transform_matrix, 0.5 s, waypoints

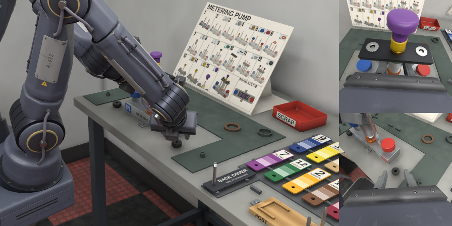R 383 -340 49, 56 43 -71, 61 -80 0, 46. L 463 -173 101, 81 -11 -57, -13 -99 0, 40. Base. Camera -420 -1111 620, 64 64 -42, 71 -70 3
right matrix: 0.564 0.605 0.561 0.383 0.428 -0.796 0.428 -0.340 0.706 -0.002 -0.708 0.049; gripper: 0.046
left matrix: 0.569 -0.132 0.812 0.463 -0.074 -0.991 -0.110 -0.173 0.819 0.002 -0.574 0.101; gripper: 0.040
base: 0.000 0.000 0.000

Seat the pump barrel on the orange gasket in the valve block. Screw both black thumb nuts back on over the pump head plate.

right matrix: 0.570 0.604 0.557 0.383 0.432 -0.797 0.422 -0.339 0.699 0.001 -0.715 0.049
left matrix: 0.571 -0.131 0.811 0.463 -0.075 -0.991 -0.107 -0.173 0.818 0.000 -0.576 0.086; gripper: 0.055
base: 0.000 0.000 0.001
